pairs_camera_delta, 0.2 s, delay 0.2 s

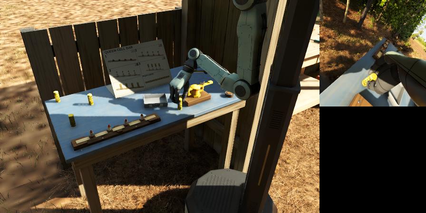R 115 -35 1446, 2 85 53, -79 34 -51, 18, tips 20 38 149, 31 75 150, 8 75 150, -13 49 76. Base. Camera 1641, -2 -85 -53

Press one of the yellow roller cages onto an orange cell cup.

position x=+0 y=+0 z=-1 grip=-15 thumb thumb_x=+1 thumb_y=+10 thumb_z=-3 index index_x=-1 index_y=-5 index_z=-2 middle middle_x=+0 middle_y=-5 middle_z=-2 ring ring_x=+0 ring_y=+1 ring_z=-5 | base forward=+0 left=+0 turn_left=+0.0
